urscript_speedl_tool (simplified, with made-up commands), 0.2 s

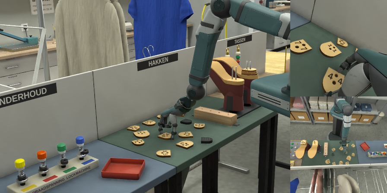R 66 624 1580, -18 97 -15, -64 0 77, 36, tips 15 10 125, 15 79 126, 6 44 69. Base. Camera 1440, -1 28 96, 100 4 0

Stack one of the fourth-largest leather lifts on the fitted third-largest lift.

speedl(in_tool([0.004, 0.003, 0.005, 0.09, -0.61, -0.81]), a=5)
rq_move(197)
set_thumb([0.000, 0.000, 0.000])
set_index([0.000, 0.000, 0.000])
set_middle([0.000, 0.000, 0.000])
set_base([0.000, 0.000, 0.00])
